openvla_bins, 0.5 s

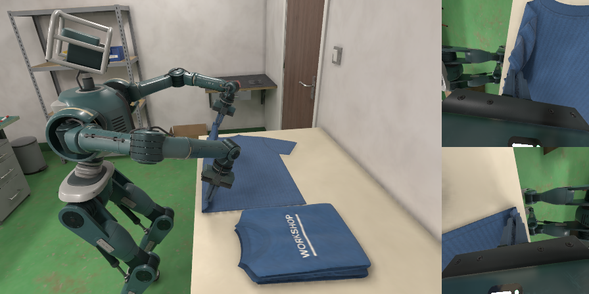R -46 186 999, -36 85 39, -93 -30 -20, 5. L -19 -118 1409, -36 84 41, 93 30 19, 4. Base. Camera 1467, -6 -90 -44

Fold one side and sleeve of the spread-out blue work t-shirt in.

108 129 128 128 126 126 16 101 129 130 128 125 126 15 150 133 125
